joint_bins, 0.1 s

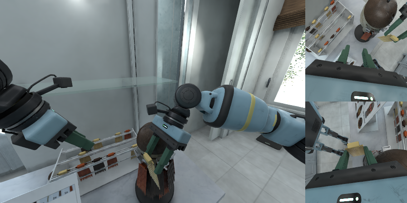R joints 126 31 -80 100 126 -80 -50, 427 -24 335, -30 49 -82, 85 52 0, 45. L joints 147 55 -84 124 103 -78 -144, 444 161 404, 41 -33 -85, -62 -79 0, 39. Torso joints 392. Base. Camera 212 -7 597, 94 -7 -34, -7 -100 0

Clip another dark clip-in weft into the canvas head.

126 143 128 135 128 127 125 78 121 130 120 131 109 134 143 90 128 128 128 128
